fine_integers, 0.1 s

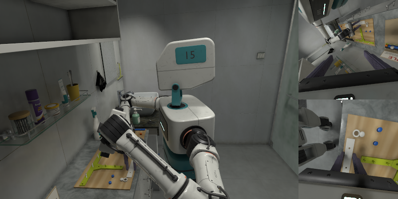R 332 -109 23, 0 0 -100, 97 -25 0, 35. L 382 168 425, 16 -86 -48, 38 51 -77, 128. Base. Camera 296 804 765, -11 -94 -33, -99 13 -7
33192,-10923,2338,24795,19269,37,3515,38239,16797,42546,3716,24231,-13632,12800,0,0,0

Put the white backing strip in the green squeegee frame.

33190,-10926,2345,24793,19270,50,2465,38237,16795,42546,3717,24231,-13633,12800,-1,-5,-3
